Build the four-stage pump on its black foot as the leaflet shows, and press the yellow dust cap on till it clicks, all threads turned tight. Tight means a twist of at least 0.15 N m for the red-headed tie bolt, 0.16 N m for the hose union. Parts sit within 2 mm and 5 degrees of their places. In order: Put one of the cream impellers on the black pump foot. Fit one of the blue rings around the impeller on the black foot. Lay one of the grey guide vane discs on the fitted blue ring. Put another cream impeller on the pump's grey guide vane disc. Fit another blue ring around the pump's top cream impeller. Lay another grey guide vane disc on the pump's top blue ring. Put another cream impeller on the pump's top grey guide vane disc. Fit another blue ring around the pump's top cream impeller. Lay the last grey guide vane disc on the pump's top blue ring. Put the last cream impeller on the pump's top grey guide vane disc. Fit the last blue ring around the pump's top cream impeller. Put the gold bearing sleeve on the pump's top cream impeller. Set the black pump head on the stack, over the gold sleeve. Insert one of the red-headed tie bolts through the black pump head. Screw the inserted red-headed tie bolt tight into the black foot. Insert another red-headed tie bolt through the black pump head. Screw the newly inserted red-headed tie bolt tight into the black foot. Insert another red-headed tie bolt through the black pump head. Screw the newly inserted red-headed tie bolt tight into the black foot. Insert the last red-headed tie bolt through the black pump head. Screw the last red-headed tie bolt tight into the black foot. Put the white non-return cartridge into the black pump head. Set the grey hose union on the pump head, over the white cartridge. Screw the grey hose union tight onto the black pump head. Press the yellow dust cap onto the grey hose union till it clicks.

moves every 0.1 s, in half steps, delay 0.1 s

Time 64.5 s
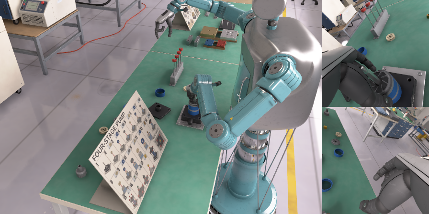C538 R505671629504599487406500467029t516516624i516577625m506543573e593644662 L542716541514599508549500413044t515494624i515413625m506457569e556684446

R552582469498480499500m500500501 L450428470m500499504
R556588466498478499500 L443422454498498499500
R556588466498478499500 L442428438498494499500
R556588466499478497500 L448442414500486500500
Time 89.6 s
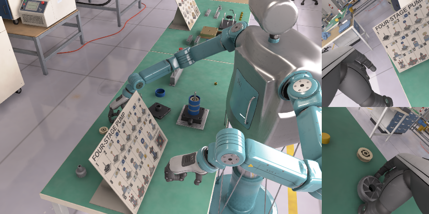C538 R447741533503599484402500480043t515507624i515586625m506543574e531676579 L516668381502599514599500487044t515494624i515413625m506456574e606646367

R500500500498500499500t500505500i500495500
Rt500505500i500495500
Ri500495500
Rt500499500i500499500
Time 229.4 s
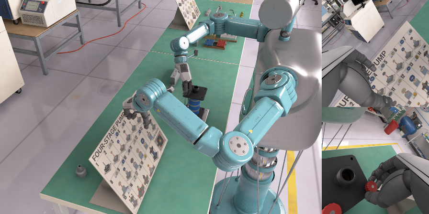C538 R530698536500600501497501400016t514532624i524565625m506562624e576639610 L480668446509599511579500439044t515494624i515413625m506456574e550646389

R501500498498578499500
R501500498498568499500
R501500498500564500500e505444498
R504500497500564500500
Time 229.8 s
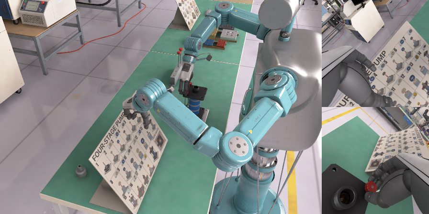C538 R530698536500600501446501416016t514532624i524564625m505561625e580627613 L480668446509599511579500439044t515494624i515413625m506456574e550647389

R504502497500564500500
R501502498498564499500
R501502498500574500500
R500502496500592500500e467524467
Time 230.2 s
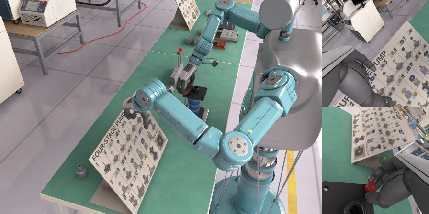C538 R531698536500600500413500451016t514532624i524564625m505562625e579628612 L480668446509599511579500439044t515494624i515413625m506456574e550647389

R500502496500606500500
R499500497500614500500e443520423
R497500496502620501500
R497500496502620501500t505517495m501495498e444526399
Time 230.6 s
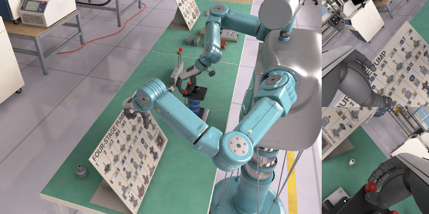C538 R531698535500600499405500531016t513531624i524563625m505562625e568632598 L480668445509599511579500439044t515494624i515413625m506456574e550646389

R497502496503620499500e453512399
R497502496501620498500e463482397
R499500497503602499500e476464411
R499500497503556499500
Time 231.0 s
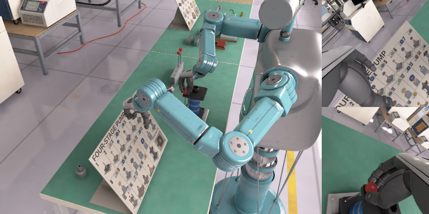C538 R531698535500600500459500591016t513531624i524563625m506562625e561630579 L480668445509599511579500439044t515494624i515413625m506456574e550646389

R498500499
hold
R498500499501502498500t507517494i498492497
hold
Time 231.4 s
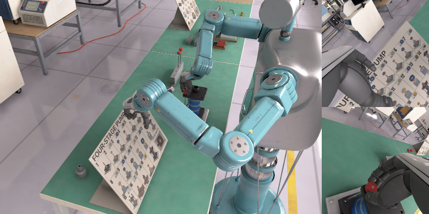C538 R531698535500600500466500594016t513532624i524564625m506563625e560629577 L480668445509599511579500439044t515494624i515413625m506456574e550646388

hold
Rt504510497i499495498m500496498
Rt500502500i500499500m500499500
R496498500t499499500i500501500m500501500
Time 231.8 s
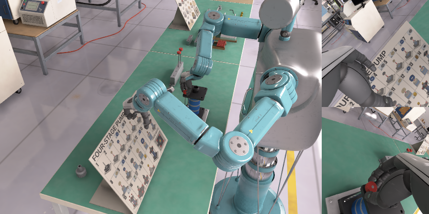C538 R531698535500600500466500594017t514531624i524564625m506563625e560629577 L480668445509599511579500439044t515494624i515413625m506456574e550646388

R497496501500492500500t499499500i500501500m500502500
R498492499500452500500t500499500i500502500m500502500
R500490500501408498500t500498500i500503500m500502500e519464555
R501490503501386498500t501495500i500504501m500504500e531458579
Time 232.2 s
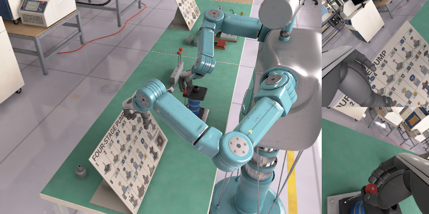C538 R530696535500600500436500577023t513528624i524566625m506566625e562625582 L479668445509599511579500439044t515494624i515413625m506456574e550646388

R503492504501382498500t501495500i500503500e542468594
R501496503498382499500t501497500e551478596
R501500503498382499500t501499500
R501500503500386500500
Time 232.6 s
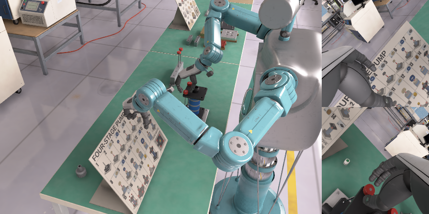C538 R531695535500600500400500499030t514524624i524569625m506569625e572620602 L480668445509599511579500439044t515494624i515413625m506456574e550646388

R499500502500392500500e546484555 Le501500498
R497500501498414499500
R497498501498436499500e517466507
R497500501498448499500e505458487
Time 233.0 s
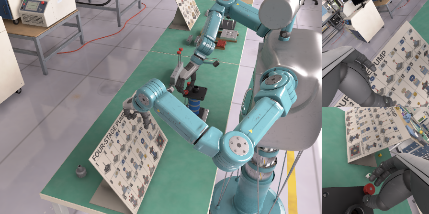C538 R531695535500600501422501438030t515524624i524569625m506569625e579615609 L480668445509599511579500439044t515494624i515413625m506456574e550646388

R497500501498454499500
R496498500500454500500e497500496
R496500500500450500500e499558524
R498500499500444500500e499598536
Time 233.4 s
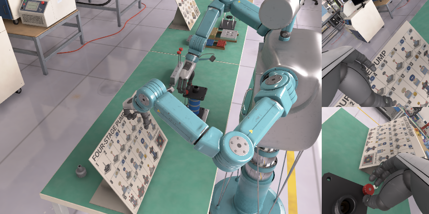C538 R530695535500600501448501415030t515524624i524569625m506569625e579616609 L480668445509599511579500439044t515494624i515413625m506456574e550646388

R502500501500442500500e500600527
R502500501500440500500e494594508
R500502500500422500500
R498504499500398500500
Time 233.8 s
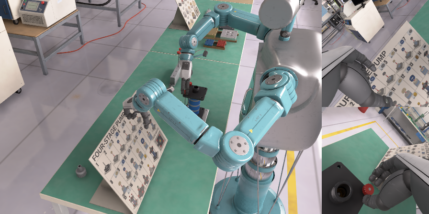C538 R530695536500600501494501400030t515524624i524569625m506569625e577636611 L480668445509599511579500439044t515494624i515413625m506456574e550646388

R496500498500384500500
R499500497500380500500
R499502497502380501500e443502392
R499506497502382501500e449486386
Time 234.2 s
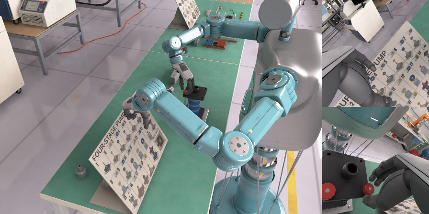C538 R530696535500600499572499431030t515524624i524569625m506569625e565642592 L480668445509599511579500439044t515494624i515413625m506456574e550646388

R496508498504382502500
R496514498504384502500
R496510498504420502500
R497504501504468502500
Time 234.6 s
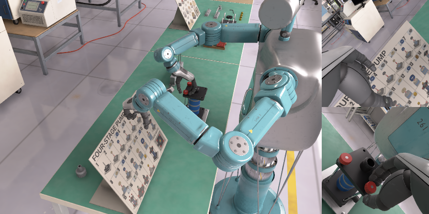C538 R530698534501600499600499500030t515524624i524569625m506569625e559641573 L479668445509599511579500439044t515494624i515413625m506456574e550646388

R496500503504494502500
hold
hold
R500500500t500502500i500499500m500498500
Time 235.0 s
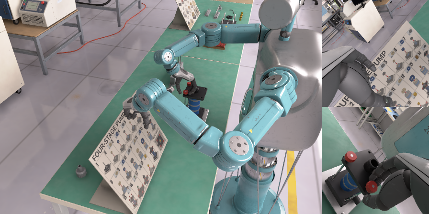C538 R529698535501600500600499503030t515524624i524569625m506569625e559641572 L480668445509599511579500439044t515494624i515413625m506456574e550646388

R502500501t500505500i500496500m500495500
Rm500495500
R502500501t500504500i500496500m500495500
R502500501t500504500i499501500m500499500
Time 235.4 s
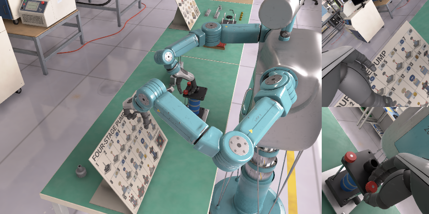C538 R530698535500600500600500503022t515529624i524566625m506565626e559641572 L480668445509599511579500439044t515494624i515413625m506456574e550646388

Rt500504500m500501500
R500500500t500502499i499499500m500498499
R500500500500510500500t501506498i500495499m500494498
R500500500500548500500
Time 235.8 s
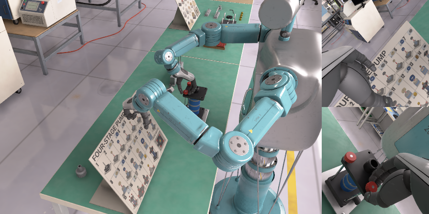C538 R530698535500600500600500500019t515530624i523566625m506564625e559641573 L479668445509599511579500439044t515494624i515413625m506456574e550646388

R499502502499590502500t501507498e517510572
R501502503500612500500t501509498i499495499
R501500503500620500500t501510497m500495498e539506608
R501500503498620499500t502512497i499494499m499494498
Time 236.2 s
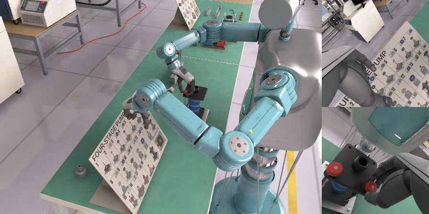C538 R530698535499600501573501432017t514531624i524565625m507563625e565643591 L479668445509599511579500439044t515494624i515413625m506456574e550646388

R501500503498620499500t503514495i499493498e557494604
R502500501498620499500t503516495i499492498m499493497
R502500501499616502500e555458576
R503500499497596501500t503515495e540444550
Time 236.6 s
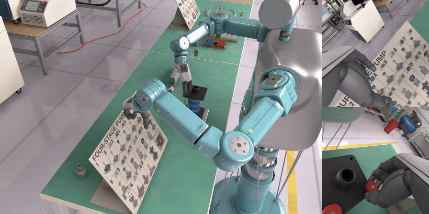C538 R530698536500600502494502400016t515532624i524564625m506562624e576638610 L480668446509599511579500439044t515494624i515413625m506456574e550646388

R503500499497576501500
R501500498497568501500
R501500498500566500500e505446498
R503500499500562500500
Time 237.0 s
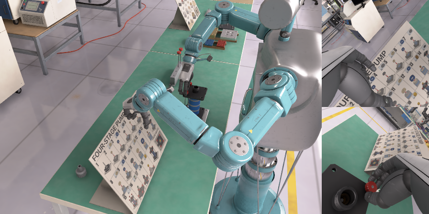C538 R530698536500600501444501417016t515531624i524564625m506561624e580627613 L480668446509599511579500439044t515494624i515413625m506456574e550646388

R502500496498562499500
R502500496498562499500
R501500498500574500500
R502500496502592501500e467524465
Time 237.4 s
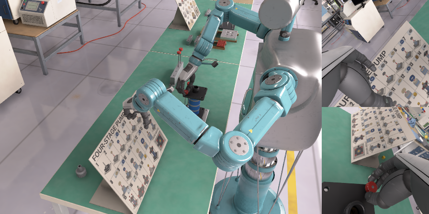C538 R531698536501600500412501453016t514531624i524564625m506561624e579628612 L480668446509599511579500439044t515494624i515413625m506456574e550646388

R500500496502608501500
R500500496499616502500t504516495m501495498e443520423
R499500497499618502500
R497500496502618501500e447526403
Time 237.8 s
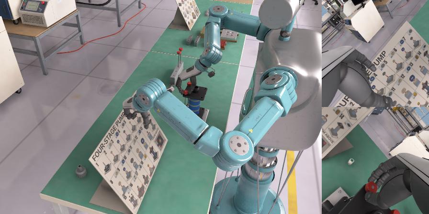C538 R531698536500600499406500533016t514531624i524563625m506562624e568632598 L480668446509599511579500439044t515494624i515413625m506456574e550646388

R497500496503620499500e453508399
R497500496503620499500e463480397
R497500496503598499500e477466414
R499498497503552499500
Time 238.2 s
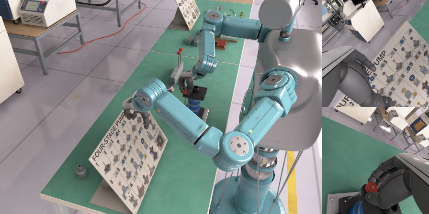C538 R531698535500600500460500592016t513531623i524563625m507562625e560630578 L480668445509599511579500439044t515494624i515413625m506456574e550646388

hold
R498500499t506516495i498493497
hold
Rt504509498i499496499m500496499
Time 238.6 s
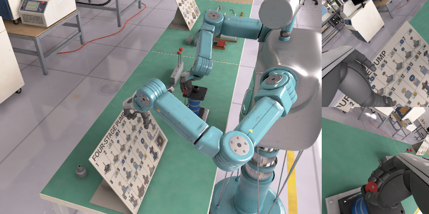C538 R531698535500600500466499594016t514531623i524564625m507563625e560630577 L480668445509599511579500439044t515494624i515413625m506456574e550646388

Rt500501500i500499500m500499500
R497498501t500499500i501500500m500501500
R498496499t500499500i500501500m500502500
R498494499498478499500t500499499i500502500m500502499
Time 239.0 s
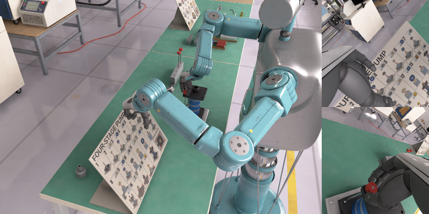C538 R531698535500600500466499594020t513529624i525564625m507564625e560630577 L480668445509599511579500439044t515494624i515413625m506456574e550646388

R500492500498432499500t500498499i500503500m500503499e514470543
R501490503500396500500t500497499i500503500m500503499e525458569
R503490504501384498500t500497500m500502500e535464581
R501494503501382498500e544472588
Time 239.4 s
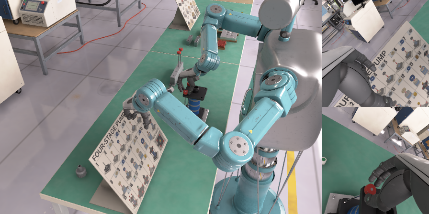C538 R531696535500600500415500553026t513527623i524568625m507568624e565623589 L480668445509599511579500439044t515494624i515413625m506456574e550646388

R500496500500382500500t501499501i500501500m500501501 Le499502502
R502500501498384499500t501499501
R501502503498390499500e553490572
R498500504498400499500
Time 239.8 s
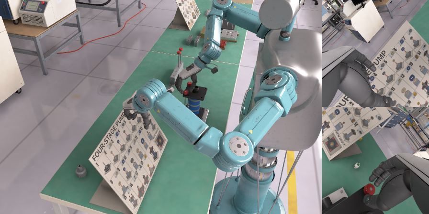C538 R531696535500600501404501471028t514525624i524569625m507569625e576619607 L479668446509599511579500439044t515494624i515413625m506456574e550647389

R497498501498422499500t501499500
R496498500498442499500e511460497
R497500501498452499500
R497500501500454500500
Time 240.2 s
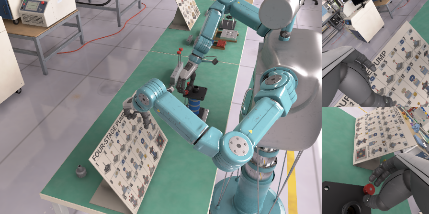C538 R531695535500600501430501429029t515524624i524569625m507569625e579612607 L479668445509599511579500439044t515494624i515413625m506456574e550646388

R497500501500452500500e500518509
R496500500500448500500e501578532
R499502502498444499500e499604533
R502500501498440499500e495602518
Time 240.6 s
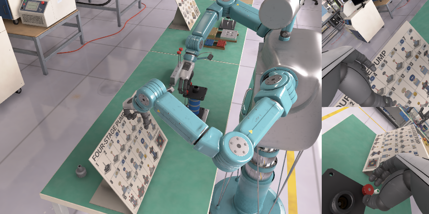C538 R530695535500600500461501408029t515524624i524569625m507569625e579624612 L480668445509599511579500439044t515494624i515413625m506456574e550647389

R500500500500434500500e489592499
R500502500502412501500
R498502499500392500500
R499500497500382500500
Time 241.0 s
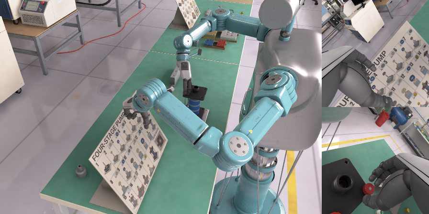C538 R530695536500600500523500403030t515524624i524569625m507569625e573640605 L480668445509599511579500439044t515494624i515413625m506456574e550647389

R499502497500380500500e442510400
R499504497502380501500e443492387
R496506498502382501500
R496510498504382502500
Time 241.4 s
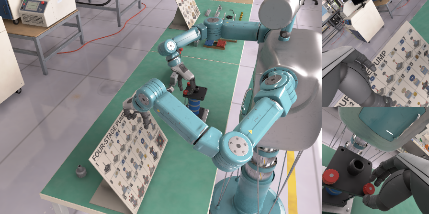C538 R530696535500600499590499456030t515524624i524569625m507569625e562641584 L479668445509599511579500439044t515494624i515413625m506456574e550646389

R496514498504396502500
R496508498504440502500
R497502501504480502500
hold
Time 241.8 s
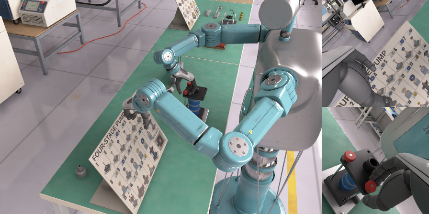C538 R530698535501600499600499503030t515524624i524569625m507569625e559641572 L480668445509599511579500439044t515494624i515413625m506456574e550647389

hold
R500502500t500503500i499497500m500496500
Rt500504500i499496500m500495500
R502500501m500495500
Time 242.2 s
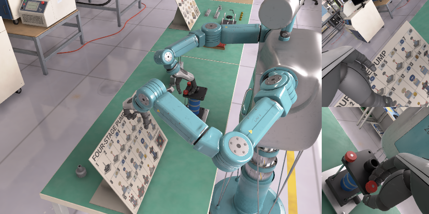C538 R530698535500600500600500503026t515526624i524567625m507566625e559641572 L480668445509599511579500439044t515494624i515413625m506456574e550647389

R502500501t500504500i500502500m500501500
R502500501t500503500m500501500
Rt500503500
Rt500503500
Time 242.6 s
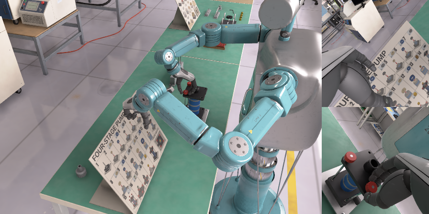C538 R530698535500600500600500503023t515530624i524569625m507566625e559641573 L479668445509599511579500439044t515494624i515413625m506456574e550647389

R500500500500510500500t500501500i500499500m500498500
R500500500500548500500t501507498i499495499m500495498e506500532
R500502500500590500500t501514495i499492498m499492497
R501500503500612500500t502516495i499492498m499492497e529508596
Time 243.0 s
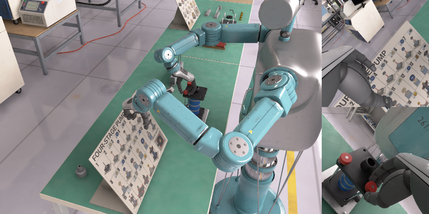C538 R530698535500600501595501469018t515532624i523566625m507564624e561642579 L479668445509599511579500439044t515494624i515413625m506456574e550647389

R501500503498620499500t502516495
R501500503498620499500e550500612
R502500501500620500500i499493499
R504500502500620500500t504515495
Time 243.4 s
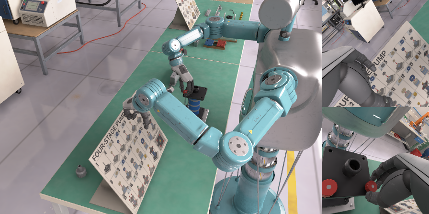C538 R530698536500600502537502407015t513533623i524566625m506562624e570642602 L479668445509599511579500439044t515494624i515413625m506456574e550647389

R504498500497616501500i499493498e555460576
R503498499497596501500
R504498497497576501500e525446526
R504498497497568501500
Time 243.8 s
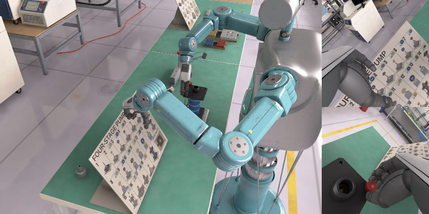C538 R530698536500600501466501406015t513533623i524565625m506561624e579632613 L480668445509599511579500439044t515494624i515413625m506456574e550647389

R504498497497566501500e507444499
R503498495499562502500
R503500495500562500500
R503498495500562500500t506515495
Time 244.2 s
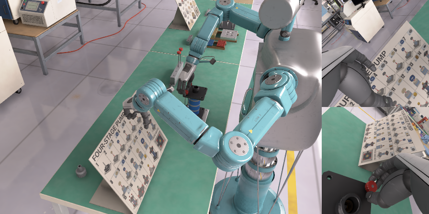C538 R530698536501600501427501432015t513533623i524565625m506561624e580625613 L480668445509599511579500439044t515494624i515413625m506456574e550646389

R503498495499574502500
R501500494499592502500e470526471
R499498493499606502500
R499498493501614503500e440518420
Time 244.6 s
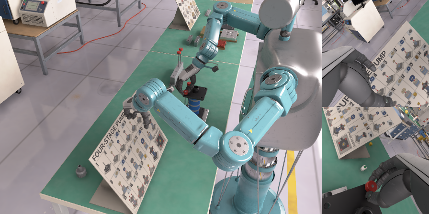C538 R531698536501600500400501491015t514533623i524566625m506561624e574630607 L480668446509599511579500439044t515494624i515413625m506456574e550646389

R497498494501618503500
R497498494501618503500e446524400
R497498494502618501500e454506397
R496498495502618501500e463476393
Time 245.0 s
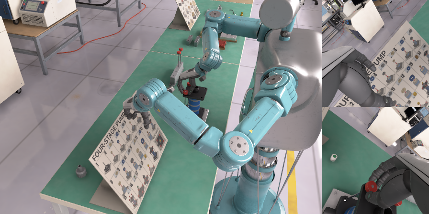C538 R531698535501600499429501570015t514533623i524565624m506561624e563634587 L480668445509599511579500439044t515494624i515413625m506456574e550646389

R496498495502598501500e477462414
R495498497502552501500
hold
Rt506515496i498492498m500496499
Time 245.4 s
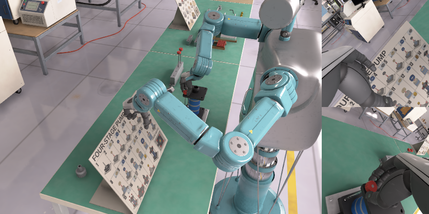C538 R531698535501600500466501594015t514533623i524566625m506561624e560630577 L480668445509599511579500439044t515494624i515413625m506456574e550646389

R494498499501500503500
hold
hold
Rt504508498i500495499m500498499
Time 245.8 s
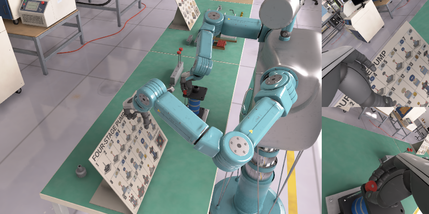C538 R531698535500600500466500594016t514533624i523566625m505562625e560629577 L480668445509599511579500439044t515494624i515413625m506456574e550646389

Rt500501500i500499500m500499500
R493496501t500499500i500501500m500501500
R496494500500492500500t500499500i500502500m500502500
R496492500500452500500t501499500i500503500m500503500
R497490501500408500500t501498500i500503500m500503500e520462558
R499490502500386500500t501498499m500502499e531456579
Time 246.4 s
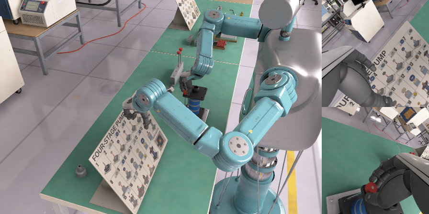C538 R531697535500600500444500583022t513530624i523569625m505565625e562625583 L479668445509599511579500439044t515494624i515413625m506456574e550647388

R501490503500382500500t500498499i500499500e542468594
R501494503500382500500i500497500m500501500e550480598
R499500502500382500500t500497500i500498500m500502500
R500500500498384499500t501497501m501502501e554486578
